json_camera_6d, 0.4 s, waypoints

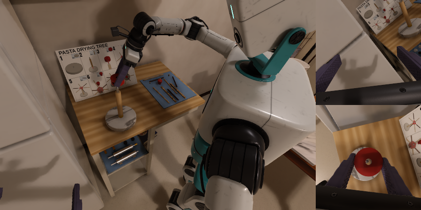R -179 -115 692, -51 65 57, -16 -72 67, 59. L -255 193 339, -40 -41 82, 83 20 51, 128. Base. Camera 716, 9 -69 -72
{"right": {"position": [-0.179, -0.115, 0.692], "rotation": [-0.845, -0.251, -0.472, -0.163, -0.721, 0.674], "gripper": 0.059}, "left": {"position": [-0.255, 0.193, 0.339], "rotation": [0.375, -0.888, -0.266, 0.835, 0.199, 0.514], "gripper": 0.128}, "base": [0.000, 0.000, 0.000]}

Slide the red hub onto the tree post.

{"right": {"position": [-0.183, -0.108, 0.697], "rotation": [-0.839, -0.249, -0.483, -0.171, -0.722, 0.670], "gripper": 0.049}, "left": {"position": [-0.255, 0.193, 0.338], "rotation": [0.375, -0.888, -0.266, 0.835, 0.199, 0.514], "gripper": 0.128}, "base": [0.000, 0.000, 0.000]}
